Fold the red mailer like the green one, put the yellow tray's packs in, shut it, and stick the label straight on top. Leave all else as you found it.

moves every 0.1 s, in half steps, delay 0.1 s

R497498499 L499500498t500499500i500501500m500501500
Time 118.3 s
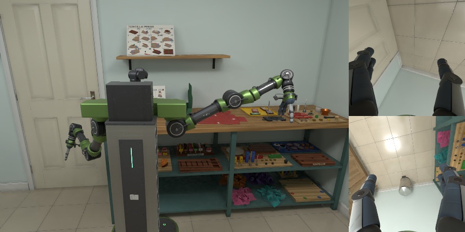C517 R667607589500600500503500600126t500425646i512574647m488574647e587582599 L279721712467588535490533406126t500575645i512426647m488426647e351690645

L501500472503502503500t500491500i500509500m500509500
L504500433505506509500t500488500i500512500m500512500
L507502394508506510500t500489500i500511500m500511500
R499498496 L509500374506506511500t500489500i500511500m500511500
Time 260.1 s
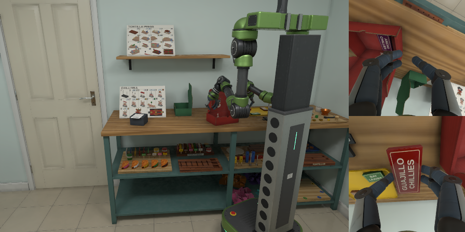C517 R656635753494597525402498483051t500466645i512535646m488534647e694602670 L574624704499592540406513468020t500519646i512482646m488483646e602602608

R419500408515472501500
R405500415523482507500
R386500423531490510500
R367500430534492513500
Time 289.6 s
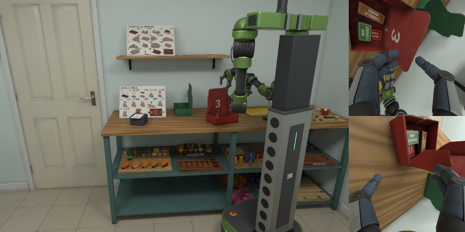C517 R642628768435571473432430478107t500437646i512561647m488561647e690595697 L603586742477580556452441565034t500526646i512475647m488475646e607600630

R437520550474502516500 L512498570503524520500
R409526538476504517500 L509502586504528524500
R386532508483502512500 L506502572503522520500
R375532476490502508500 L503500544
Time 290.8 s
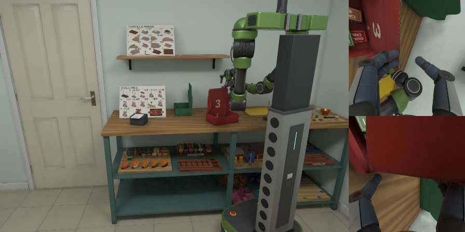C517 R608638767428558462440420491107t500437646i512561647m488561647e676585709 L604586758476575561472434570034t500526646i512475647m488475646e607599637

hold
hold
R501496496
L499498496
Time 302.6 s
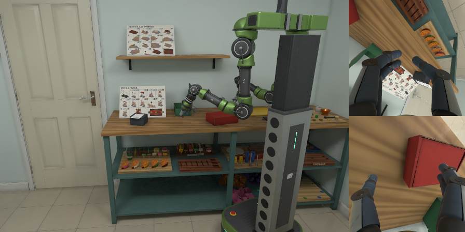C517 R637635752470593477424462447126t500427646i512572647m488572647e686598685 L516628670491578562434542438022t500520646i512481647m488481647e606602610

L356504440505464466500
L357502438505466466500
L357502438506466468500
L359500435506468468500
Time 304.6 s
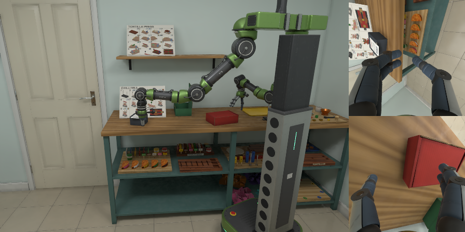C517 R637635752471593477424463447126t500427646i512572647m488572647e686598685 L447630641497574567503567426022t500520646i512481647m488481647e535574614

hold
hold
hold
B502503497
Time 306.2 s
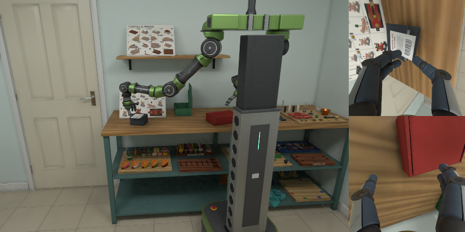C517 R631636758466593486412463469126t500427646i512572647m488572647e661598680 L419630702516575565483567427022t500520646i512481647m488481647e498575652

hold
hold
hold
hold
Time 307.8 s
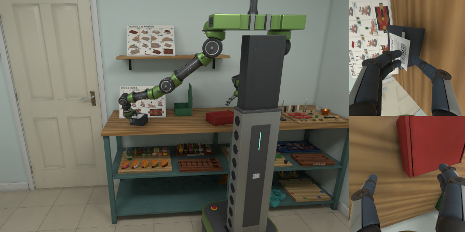C517 R632635758466593486413463469126t500427646i512572647m488572647e661598680 L421643707521555581487584447022t500520646i512481647m488481647e491568650

L507502514
hold
hold
hold
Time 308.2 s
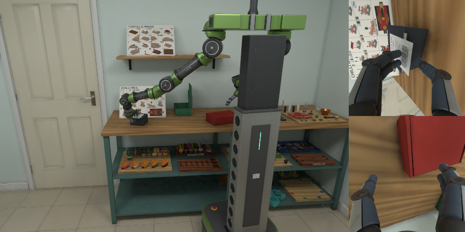C517 R632635758466593486413463469126t500427646i512572647m488572647e661598680 L422644710521554581487584447022t500520646i512481647m488481647e490567651

Lt500495500i500505500m500506500
hold
Lt500495500i500505500m500506500
Lt500495500i500506500m500506500
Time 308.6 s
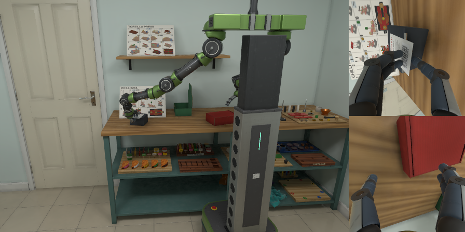C517 R632635758466593486413463469126t500427646i512572647m488572647e661598680 L422644710521554581487584447014t500516646i512485647m488486647e490567652

Lt500495500i500505500m500506500
Lt500495500i500506500m500506500
Lt500495500i500506500m500506499
Lt500497500i500506500m500502499
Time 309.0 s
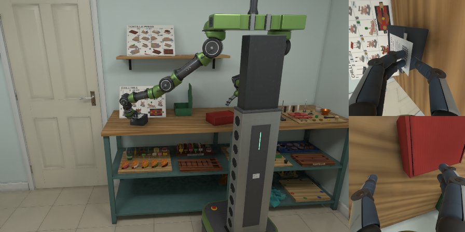C517 R632635758466593486413463469126t500427646i512572647m488572647e661598680 L422644710521554581487584447003t500511646i512490647m488491648e490567652

Lt500494497i500504498m500507497
Lt500483490i500513493m500516492
Lt500473483i500521488m500524488
Lt500471481i500524486m500526485
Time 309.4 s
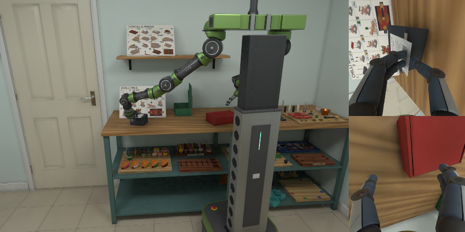C517 R632635758465593486413463469126t500427646i512572647m488572647e661598680 L422644710521554581487584447000t500508644i512492646m488492647e490567652

L504490499t500473483
L504476501t500475484
L506456504
L506440511m500525486
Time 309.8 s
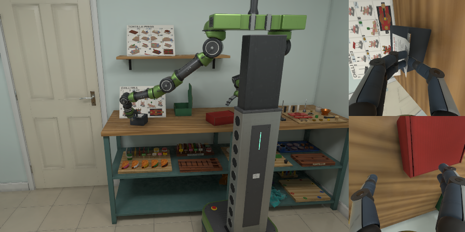C517 R632635758466593486413463469126t500427646i512572647m488572647e661598680 L422642710521554582487584448000t500505643i512493646m488494646e491568652

L507422513
R503498497 L507412513
L517408511500498500500t500478486i500523487
L534408505
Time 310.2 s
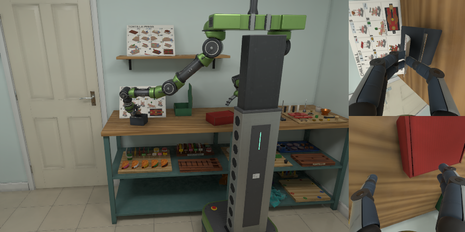C517 R632635758466593486413463469126t500427646i512572647m488572647e661598680 L422631712520555581487584447000t500504642i512493646m488494646e495573651

L563422505500494500500
L601448509500492500500
L632472513500488500500
L650486516502488499500
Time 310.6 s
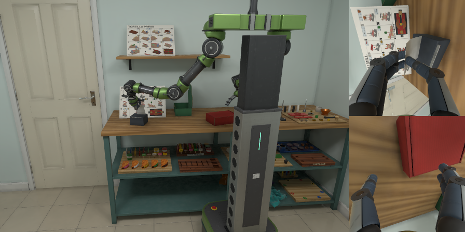C517 R632635758466593486413463469126t500427646i512572647m488572647e661598680 L432620714517555581488583446000t500504642i512493646m488494646e504580651

L656492515501486497500
L656494517501488497500
L632496513501490497500t500479487i500524486m500525486
L587498508
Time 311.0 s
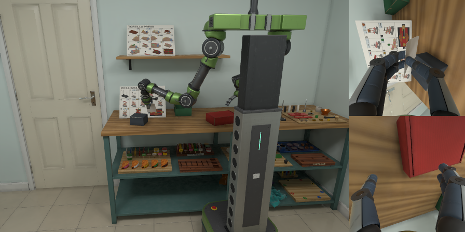C517 R632635758466593486413463469126t500427646i512572647m488572647e661598680 L455619717511555582493583445000t500504642i512494646m488494646e524593647

hold
L517498500500500500500
L504498499500500500500
L502498499
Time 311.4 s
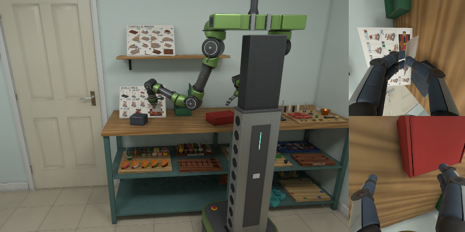C517 R632635758465593486413463469126t500427646i512572647m488572647e661598680 L463619718510555583494583445000t500505642i512494646m488494646e533597645

hold
L526496502500498500500
L570496507500494500500
L615496513500490500500
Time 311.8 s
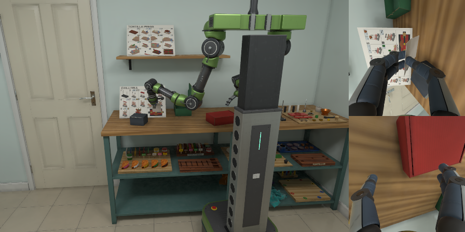C517 R632635758466593486413463469126t500427646i512572647m488572647e661598680 L464619718509555583494583445000t500505642i512494646m488494646e534597645

L643496516500488500500
L652496517500486500500t500479488m500525485
L654496516500486500500
L654496516500486500500
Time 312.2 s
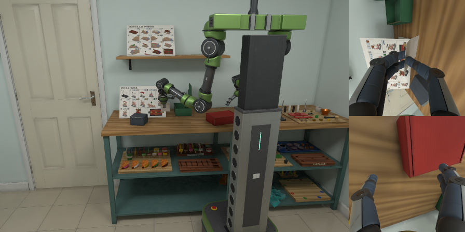C517 R632635758466593486413463469126t500427646i512572647m488572647e661598680 L484619721503556583498583444000t500505642i512494646m488494646e548601640

L654496516500486500500
L652496517500488500500
L652496517500488500500
L652496517500488500500
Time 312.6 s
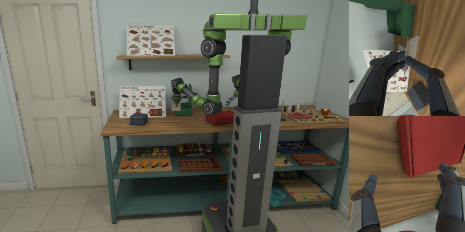C517 R632635758466593486413463469126t500427646i512572647m488572647e661598680 L508618724497556583502583444000t500505642i512494646m488494646e563602630

L654496516500486500500t500480489i500525485
L654496516501486497500
L652494517501486497500
L652496517501488497500
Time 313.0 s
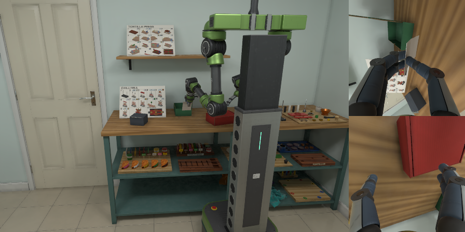C517 R632635758465593486413463469126t500427646i512572647m488572647e661598680 L531618727490557582506582444000t500505643i512494646m488494646e568601618

L652496517499488498500
L653496519500488500500
L653496519500488500500
L653496519500488500500
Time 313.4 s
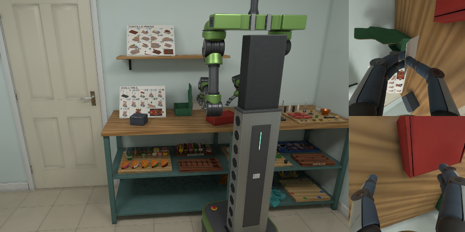C517 R632635758465593486413463469126t500427646i512572647m488572647e661598680 L555617730484557581511582444000t500505643i512494646m488494646e562600613

L654496516499488498500
L654496516499486498500
L654496516499486498500
L655496518499486498500
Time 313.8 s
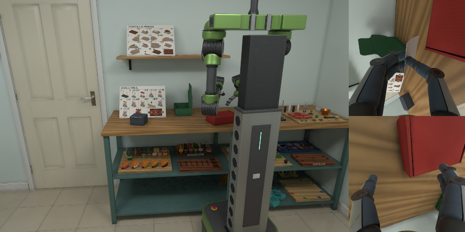C517 R632635758466593486413463469126t500427646i512572647m488572647e661598680 L578617733478557579515582445000t500505643i512494646m488494646e558602622

L654496516499486498500
L629496512
L585496506499494498500
Lt500480489i500525484m500526484
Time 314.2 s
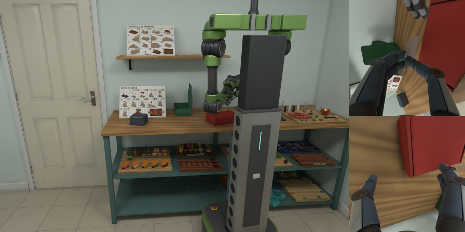C517 R632635758465593486413463469126t500427646i512572647m488572647e661598680 L600617736473557577519582446000t500505643i512494646m488494646e564602636

hold
L501498497500500500500
hold
hold
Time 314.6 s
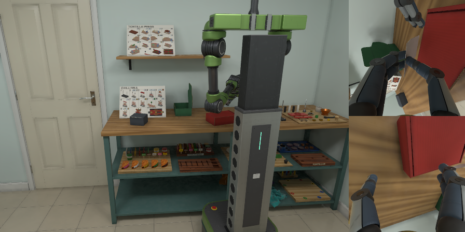C517 R632635758465593486413463469126t500427646i512572647m488572647e661598680 L603616736472558577520582446000t500505643i512494645m488495646e567602639

hold
hold
hold
L496500499
Lt500481490
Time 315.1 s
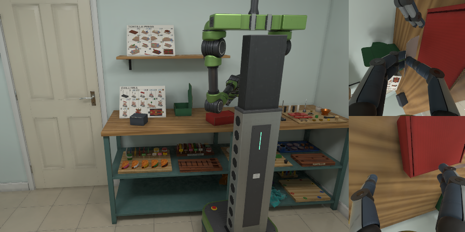C517 R632635758465593486413463469126t500427646i512572647m488572647e661598680 L603616736472558577519582446000t500505643i512494645m488495646e567602639

hold
hold
hold
L501518496
L500538494
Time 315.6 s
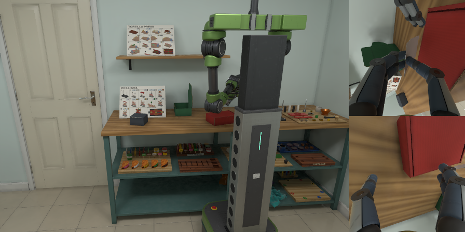C517 R632635758465593486413463469126t500427646i512572647m488572647e661598680 L603617737472558577519582446000t500505643i512494645m488495646e567602639

L504552486495502498500
L505554479492502496500
L508554470488502496500
R495500498 L510554467488500496500
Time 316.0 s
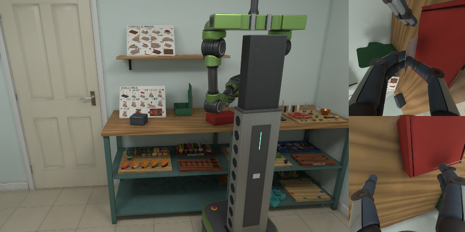C517 R632635758465593486413463469126t500427646i512572647m488572647e661598680 L603623735473559576520581444000t500505643i512494645m488495646e565602637

R471508489 L511554464488500496500
R443520482 L510554467487500494500
R421532475 L508556470485500495500
R418542471 L506554475483500493500
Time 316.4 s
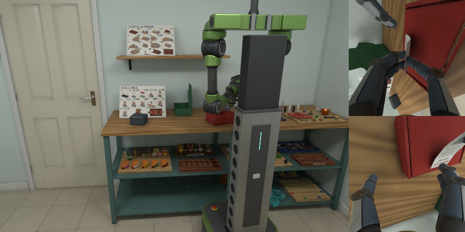C517 R629636757465593486413463469126t500427646i512572647m488572647e660598680 L605632730474564572521577439000t500505643i512494645m488495646e564602635

R436550474 L504540482485500495500
R459558478
R480552486 L502508495i500526483
R493542492
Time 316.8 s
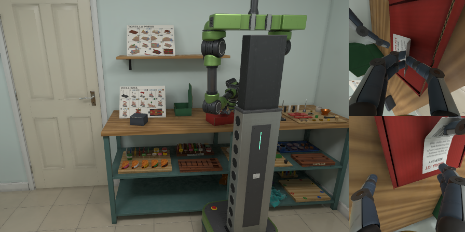C517 R618644753466593486412463469126t500427646i512572647m488572647e658598678 L606639727476570567524571434000t500505643i512494645m488495646e563602634

R498530494
R499524496
R501520496 Lt500482491m500526483
R501516497m500499500
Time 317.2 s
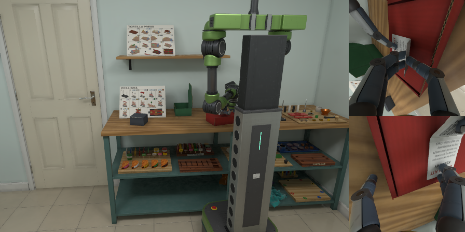C517 R617650753465593486413463469126t500427646i512572647m488573647e658598677 L606639727476571566524570433000t500505643i512494645m488495646e563602635

R501514497i500499500
Rm500496501
Ri500496502m500494502
Ri500495502
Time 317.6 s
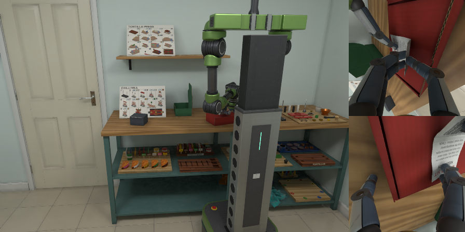C517 R617651753464592486413461469126t500427646i512575645m488576645e658599677 L606639727476571566524571433000t500505643i512494645m488495646e563602635

R499506496501502496500m500492503
Ri500494502m500491503
Ri500493502m500491503
Rm500490504 Lt500486493i500520488m500520488
